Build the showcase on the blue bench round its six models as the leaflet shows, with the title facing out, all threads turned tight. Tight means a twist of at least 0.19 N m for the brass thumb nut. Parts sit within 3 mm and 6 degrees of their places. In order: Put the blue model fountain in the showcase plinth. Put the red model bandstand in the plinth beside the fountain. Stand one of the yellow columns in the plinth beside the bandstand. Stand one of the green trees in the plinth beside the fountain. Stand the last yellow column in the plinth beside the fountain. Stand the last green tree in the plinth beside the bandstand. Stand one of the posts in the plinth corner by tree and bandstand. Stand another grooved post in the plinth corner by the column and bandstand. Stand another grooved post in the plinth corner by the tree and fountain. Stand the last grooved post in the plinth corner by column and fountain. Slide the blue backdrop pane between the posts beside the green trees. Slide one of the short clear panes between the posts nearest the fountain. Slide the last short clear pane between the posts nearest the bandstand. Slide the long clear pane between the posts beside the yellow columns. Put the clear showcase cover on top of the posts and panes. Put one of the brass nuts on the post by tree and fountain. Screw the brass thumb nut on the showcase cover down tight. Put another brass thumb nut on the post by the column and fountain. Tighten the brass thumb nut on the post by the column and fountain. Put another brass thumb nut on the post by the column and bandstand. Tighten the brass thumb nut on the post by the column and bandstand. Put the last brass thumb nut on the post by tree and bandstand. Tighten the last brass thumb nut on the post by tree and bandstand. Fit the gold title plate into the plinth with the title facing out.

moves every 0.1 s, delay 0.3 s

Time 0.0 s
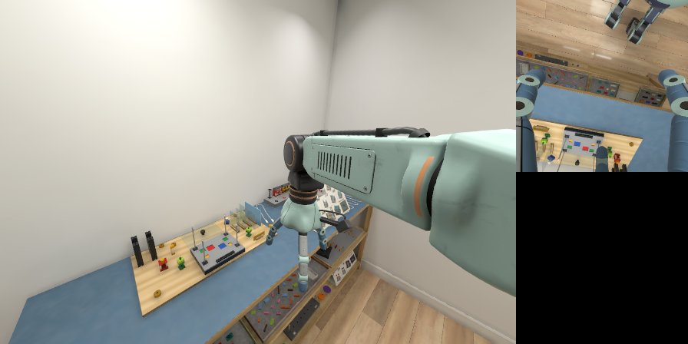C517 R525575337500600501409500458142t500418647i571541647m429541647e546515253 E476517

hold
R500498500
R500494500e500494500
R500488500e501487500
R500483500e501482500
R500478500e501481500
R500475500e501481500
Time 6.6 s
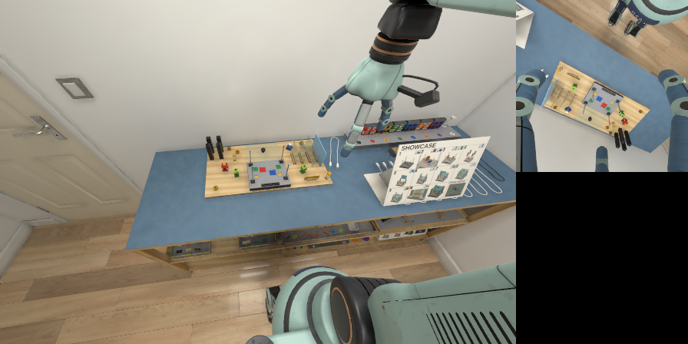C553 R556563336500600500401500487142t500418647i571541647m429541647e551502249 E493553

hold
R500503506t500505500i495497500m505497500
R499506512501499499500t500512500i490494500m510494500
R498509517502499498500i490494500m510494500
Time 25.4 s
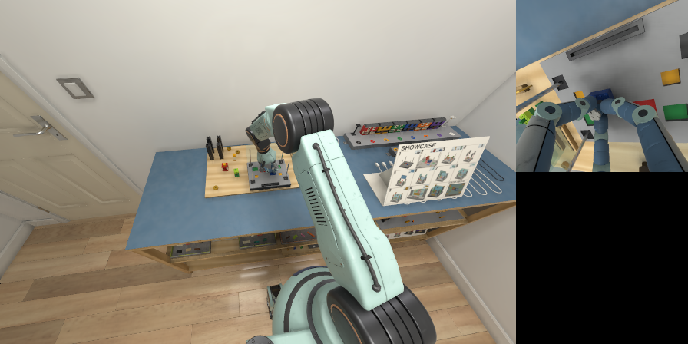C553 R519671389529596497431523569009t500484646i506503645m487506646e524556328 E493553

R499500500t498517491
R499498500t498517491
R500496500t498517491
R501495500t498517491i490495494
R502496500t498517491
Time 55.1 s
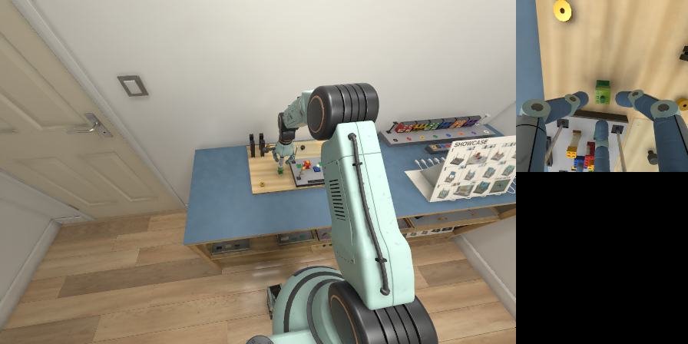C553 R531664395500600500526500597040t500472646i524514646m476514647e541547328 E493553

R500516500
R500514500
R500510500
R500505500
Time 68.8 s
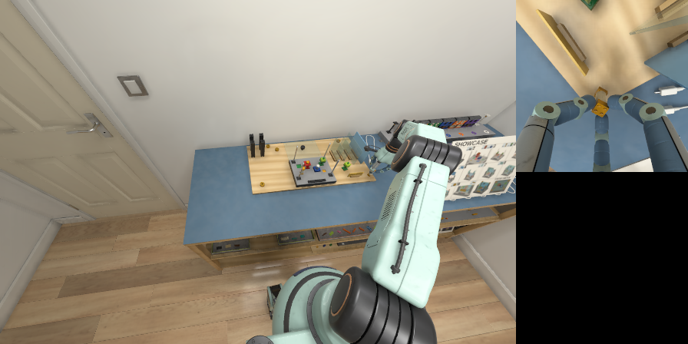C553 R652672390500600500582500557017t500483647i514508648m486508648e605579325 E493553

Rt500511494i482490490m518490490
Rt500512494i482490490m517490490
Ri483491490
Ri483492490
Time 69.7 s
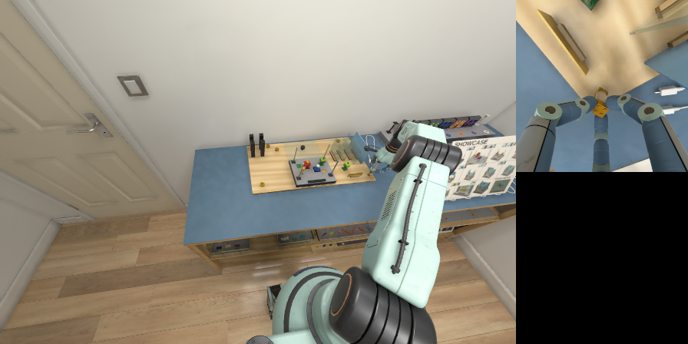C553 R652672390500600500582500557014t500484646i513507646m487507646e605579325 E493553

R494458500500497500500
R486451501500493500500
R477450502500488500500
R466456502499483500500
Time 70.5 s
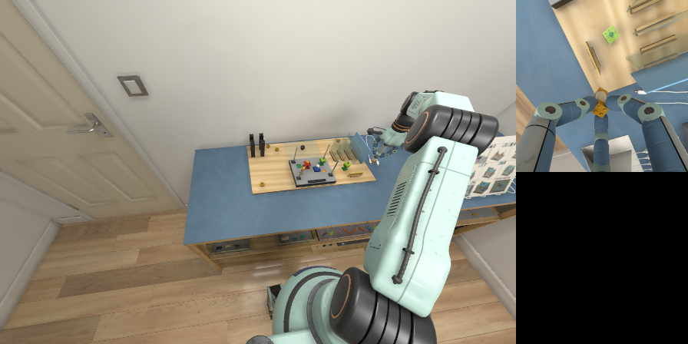C553 R637641391501600500564499577014t500484646i513507646m487507646e593552321 E493553

R442498503499470501500
R441501503499470501500
R442505503499470501500
R451517502500475500500
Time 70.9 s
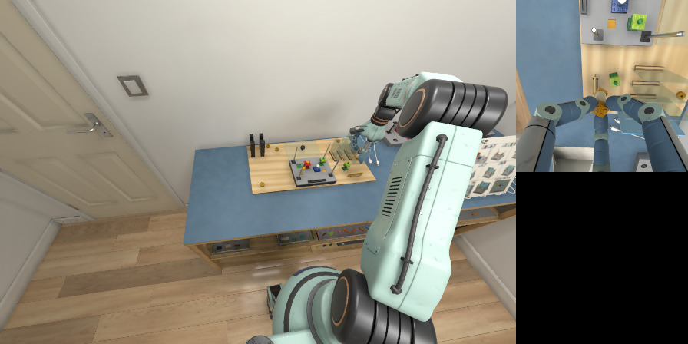C553 R611637392501600499524500597014t500485646i512507646m487507646e579541319 E493553

R466535501500483500500
R482546500500490501500
R494546501
R499538500i483493491m518493491
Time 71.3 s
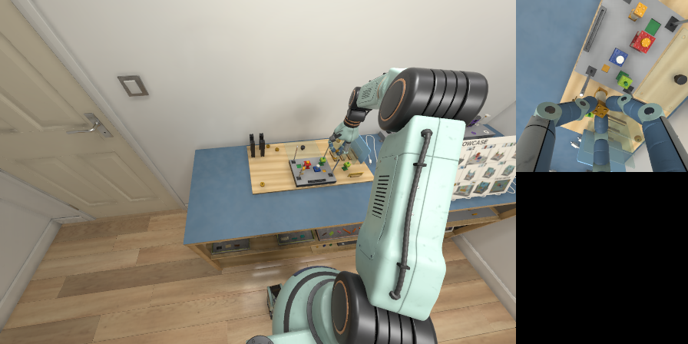C553 R591645393502600499488501599014t500485645i512507646m487507646e570539321 E493553

R500529499
R500517500
hold
Rt500510495m519492489
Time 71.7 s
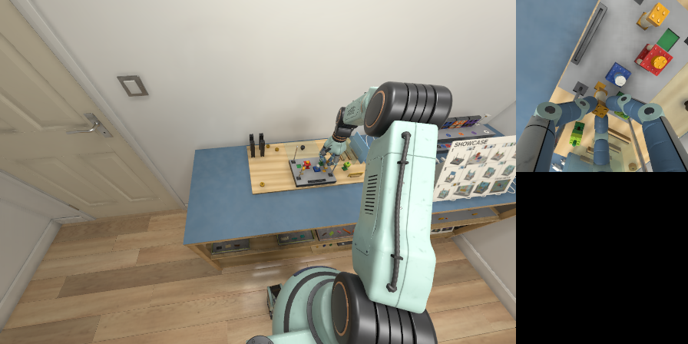C553 R588662393501600499484501599014t500485645i512507646m487507647e570547327 E493553

hold
hold
R501502499501500500500
R502504499503499500500
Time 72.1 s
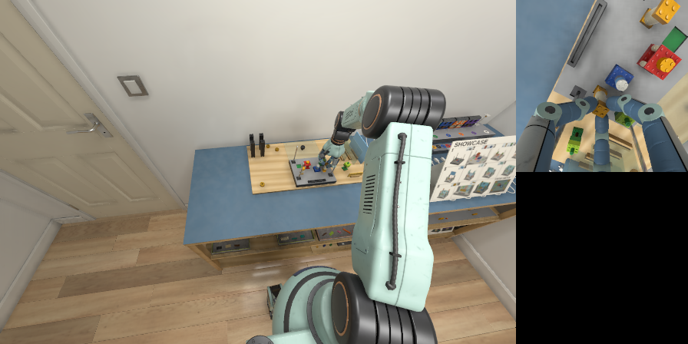C553 R588664393501600499484501599014t500485645i512507647m487508647e571548327 E493553

R502504499504499500500
R501504499
R500504499
R500505500
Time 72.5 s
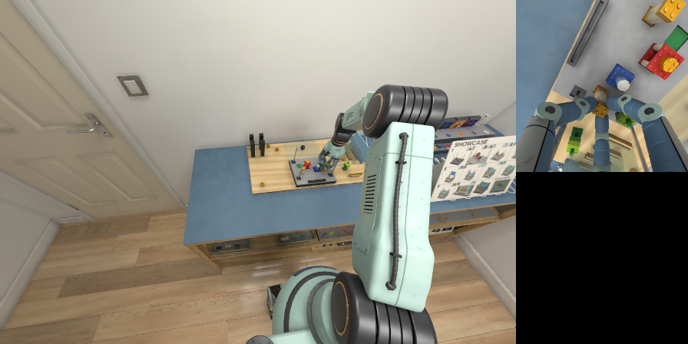C553 R589665393501600503484497599014t500485645i513507647m487508647e571547327 E493553

R500505500
R500504500
R500504500
R500500500
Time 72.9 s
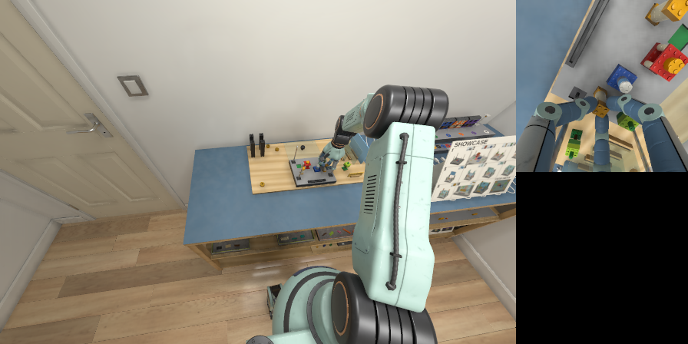C553 R589667393501600503484497599014t500485645i513507647m487508647e571548327 E493553

hold
Ri482493490m518492490
hold
hold
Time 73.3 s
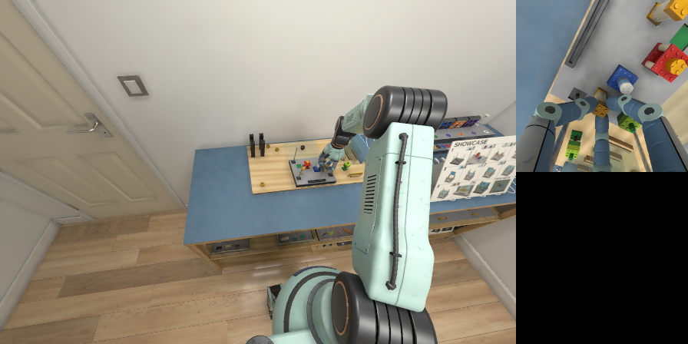C553 R589667393501600504484497599014t500485645i513507647m487507646e571549327 E493553

hold
Rt500507497i486495493m514494493
Rt500502499i495498498m505498498
Rt500499500i501500500m499500500
Rt500497500i503502500m498502500
Rt500496500i504502500m497502500
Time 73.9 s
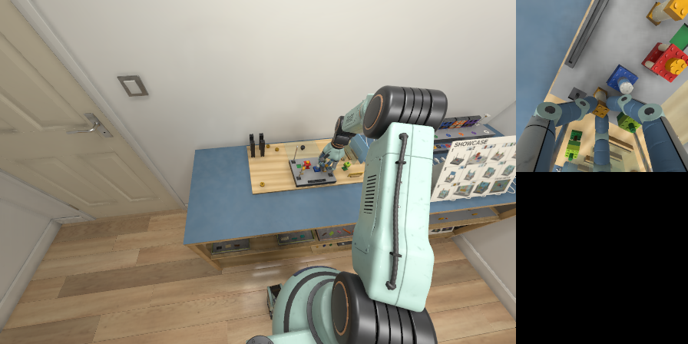C553 R589667393501600504484497599015t500484646i513508647m486508647e571549327 E493553

hold
Rt500499500i503502500m497502500
Rt500499501
hold
Rt500499501
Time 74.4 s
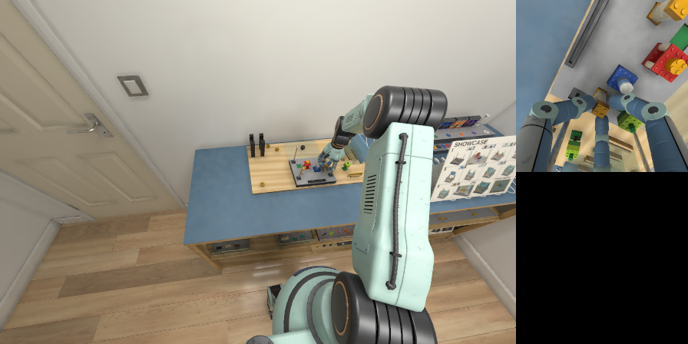C553 R589667393501600503484497599024t500480646i517510647m483510647e571549327 E493553

Rt500499500
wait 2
R500488500t500493500i506503500m494503500
R500474500
R500461500
R502453501
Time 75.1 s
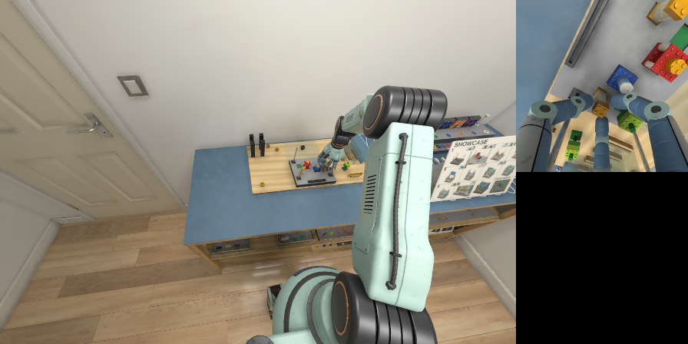C553 R589665393501600503483497599029t500478646i519511647m481511647e571547326 E493553

R510450503500498500500
R521457505499495500500
R538474511498491500500
R552493514498488500500
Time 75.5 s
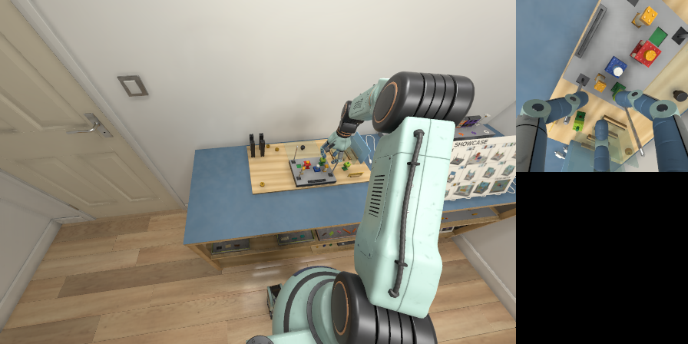C553 R591646393501600504482496598040t500472646i524514647m476514647e570538320 E493553

R558503515498487500500
R555508514498487500500
R536521509499491500500
R516534504
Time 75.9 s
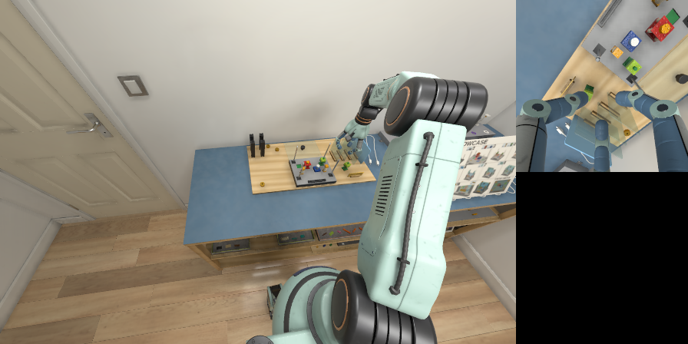C553 R611639399500600501466499594040t500472646i524514647m476514647e580546323 E493553

R505533502
R501524501
R500513500
hold
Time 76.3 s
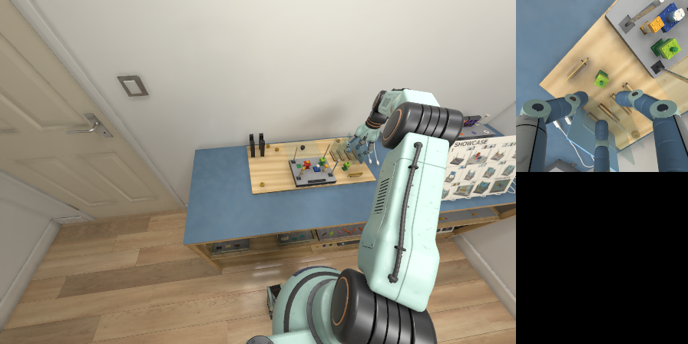C553 R621651401500600500459500591040t500472646i524514647m475514647e587559327 E493553

R499500500500499500500
hold
R500500500500500500500
R500501500
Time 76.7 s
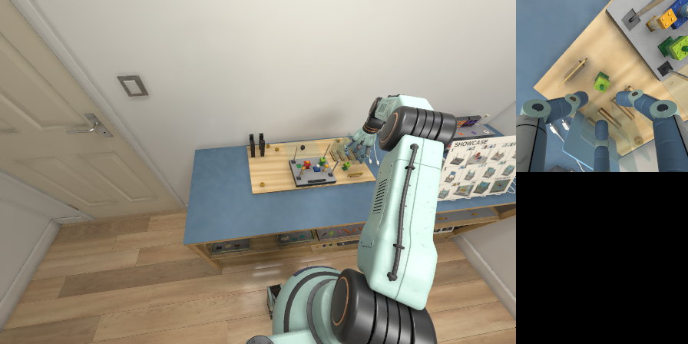C553 R621654401500600500458500591040t500472646i524514647m475514647e587560328 E493553

R500508500500501500500
R500516500
R500522501500501500500
R500526501500502500500
R499527500
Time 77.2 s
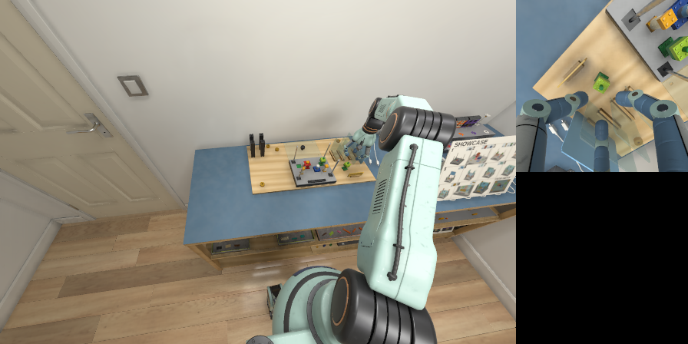C553 R621657401500600500459500591040t500472646i524514647m475514647e587562329 E493553

R500524500
R500518500
R500513500
R500506500
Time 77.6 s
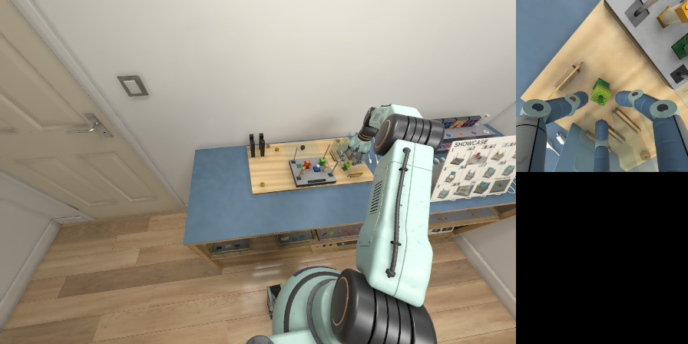C553 R621668401500600500461500592040t500472646i524514647m475514647e588569331 E493553

R500502500
hold
hold
Rt500506500i495497500m505497500
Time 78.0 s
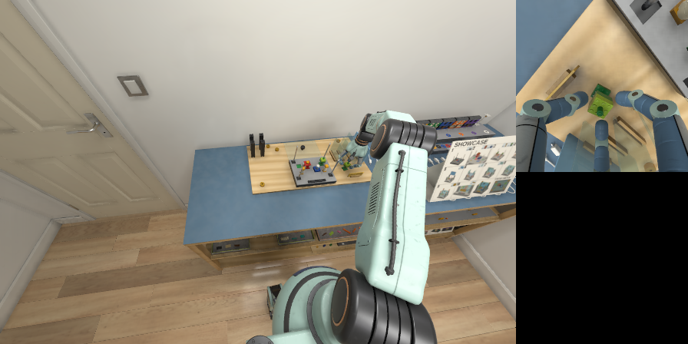C553 R621672402500600500461500592040t500472646i524514647m475514647e589571331 E493553

Rt500510500
Rt500505500i495497500m505497500
Rt500505500i495497500m506497500
Rt500501500i498499499m503499499
Rt500506498i492496496m508496496
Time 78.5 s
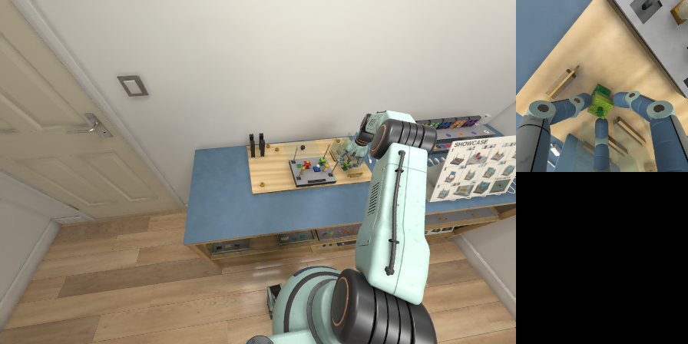C553 R621672402500600500461500592028t500480647i520511647m480511647e589571331 E493553

Rt500511495i486492492m514492492
Rt500513494i484491491m516491491
hold
Rt500511495
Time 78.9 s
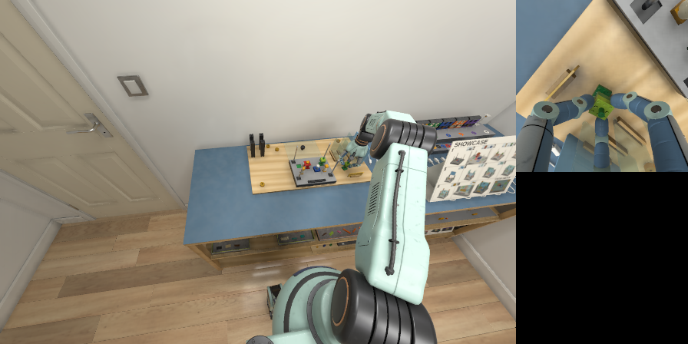C553 R621672402500600500461500592023t500482646i518509646m483509646e589571331 E493553

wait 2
R500487500
R499472500
R497457500500502500500
R492451500500507500500
R478454500500518500500
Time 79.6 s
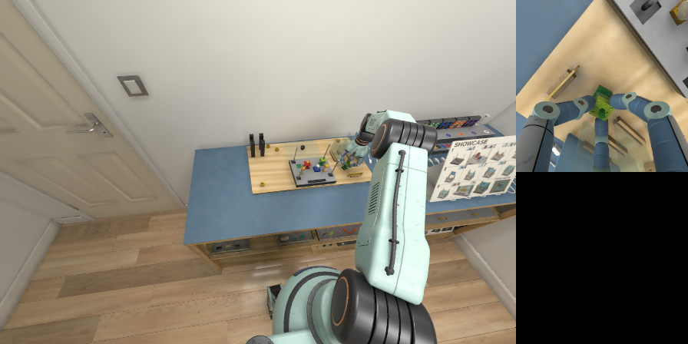C553 R621669402500600500461500592022t500483646i517509646m483509646e588567330 E493553

R465462500500529500500
R458475500499534500500
R456486499499535500500
R456494499500536500500i485493493m515493493
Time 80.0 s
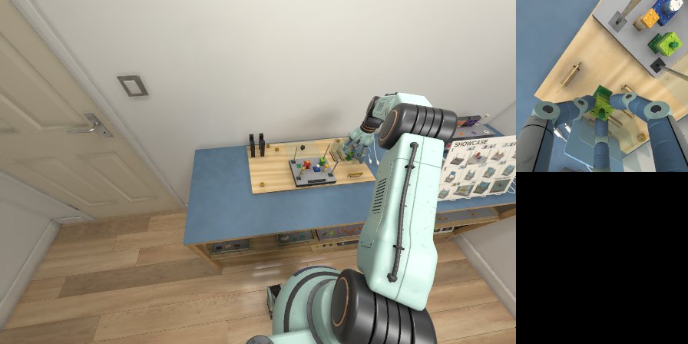C553 R614649402500600501479499598022t500483646i517509645m483509646e581553327 E493553

R457497499500536500500
R456499500500537500500
R457501500500537501500
R457504499500536501500
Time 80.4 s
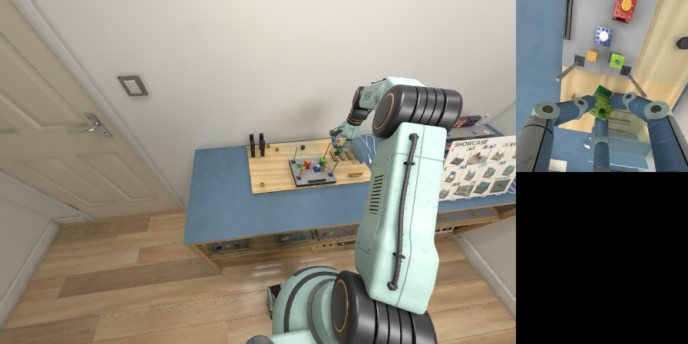C553 R595643401500600500532500595022t500483646i517509646m483510646e571545325 E493553

R456507499500536500500
R457514499500536500500
R458521499500535500500
R465530499500529500500
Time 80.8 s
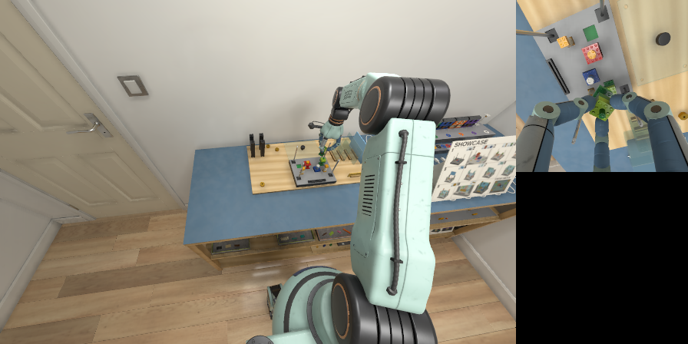C553 R576644401500600500577500564022t500483646i517510646m483510646e562543325 E493553

R473536500500523500500
R484534500500514501500
R494525500501506501500
R499513500
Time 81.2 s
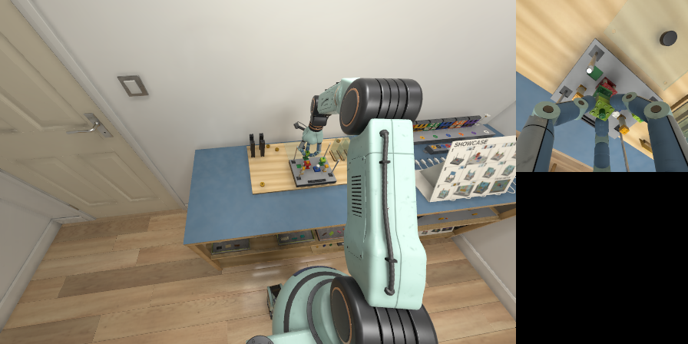C553 R559655401500600500598500522022t500483646i517510646m483510646e555547329 E493553

hold
R500501500
hold
hold
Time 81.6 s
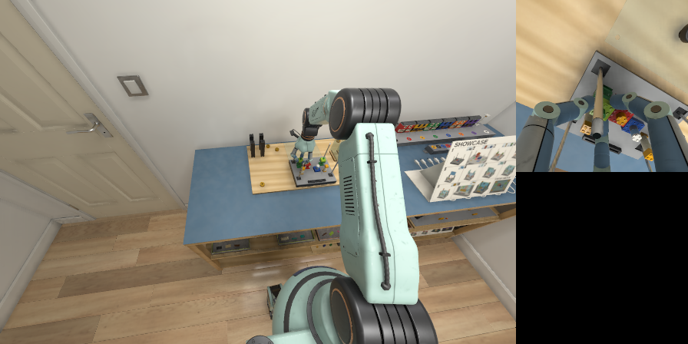C553 R556664401500600500599500513022t500483646i517510646m483510646e554551331 E493553

R501502499
R502504499i484494493
R501505499
R500504500
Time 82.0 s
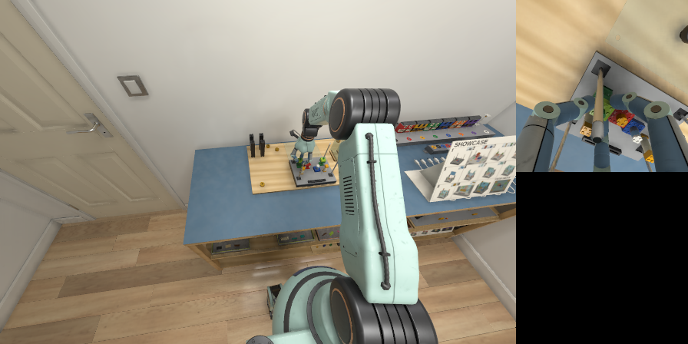C553 R557665401499600500599500513022t500483646i517510646m483510646e554551331 E493553

R500504500
R500504500
R500504500
R500500500i485492492m516493492
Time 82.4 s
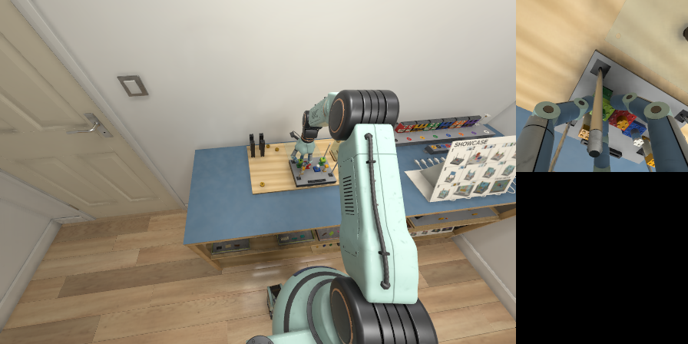C553 R557667400499600500599500513022t500484645i517511646m482510646e555552331 E493553

hold
hold
hold
hold
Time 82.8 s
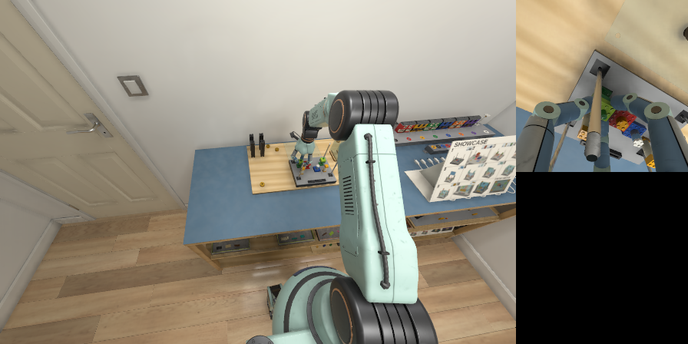C553 R557667400499600500599500513022t500484645i517511646m483510646e555552331 E493553

hold
R500498500
R500496500
R501495500
R501496500
R501498500
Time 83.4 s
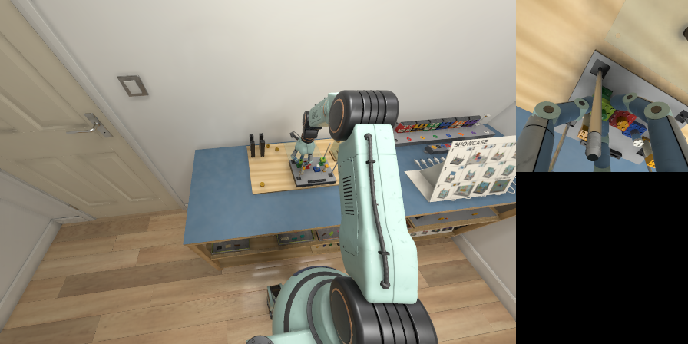C553 R557666400499600500599500513022t500484645i517511646m483510646e555551331 E493553

Ri484492492m517494492
hold
hold
R499501500500499498500
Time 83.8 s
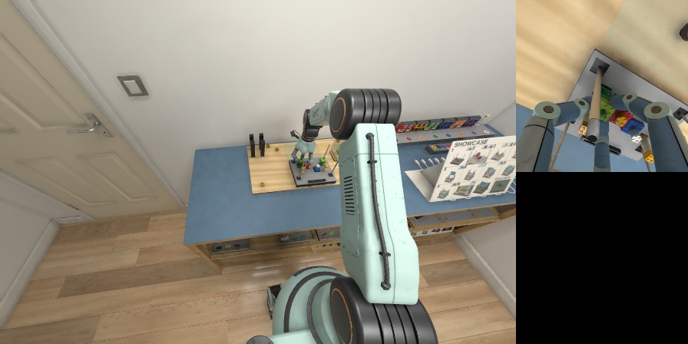C553 R557665400499600500599500513022t500484645i517511646m483510646e555551331 E493553

R498503499501499496500
R497504499501499496500
R499503500
R500504501
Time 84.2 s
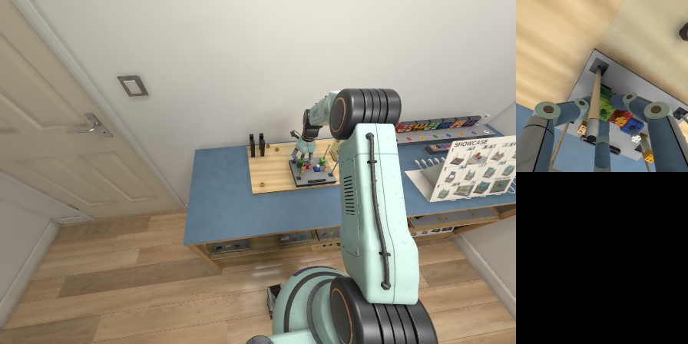C553 R557665400501600501599498514022t500484645i517511646m483511646e554551331 E493553

R500504500
R500500500
hold
hold
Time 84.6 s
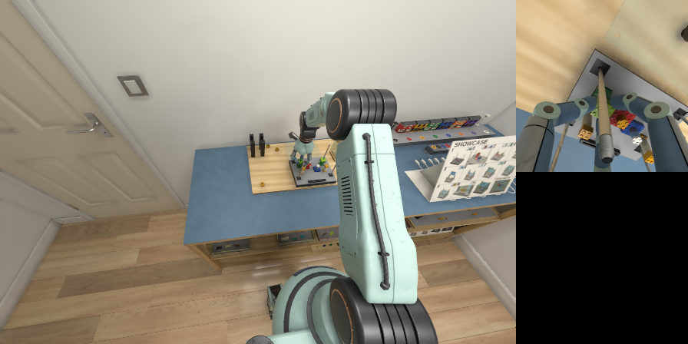C553 R557667400504600501599496514022t500484645i517511646m483511646e553551331 E493553

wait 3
Ri483493492
hold
R500501501
R500501501500499500500
R500500498500497500500
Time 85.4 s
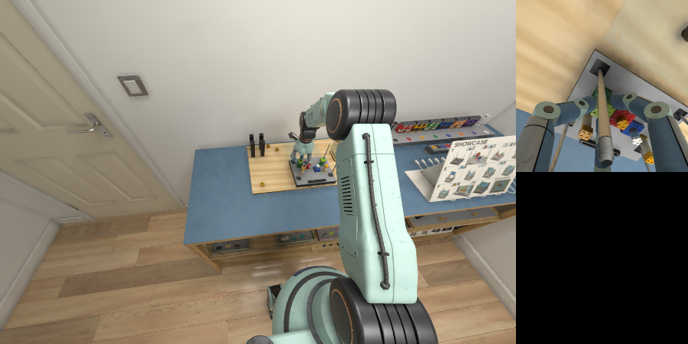C553 R557667400504600501599496514022t500484645i517511646m483511646e553551331 E493553

R499500498500499500500
R499501501500504500500
R500501502500505500500
R502501500
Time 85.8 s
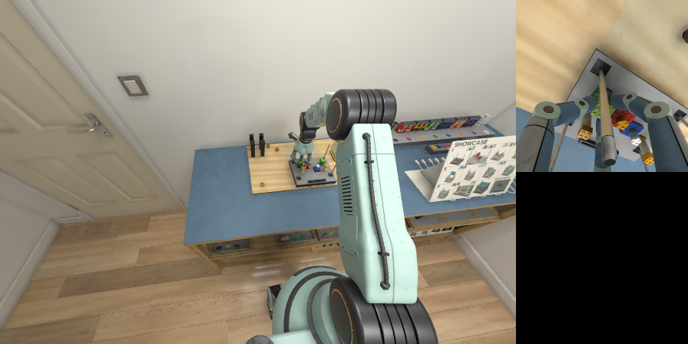C553 R557667400504600501599496516022t500484645i517511646m483511646e553551331 E493553

R501501498500499500500i482494491
R499501499500495500500
hold
R501501501500500500500
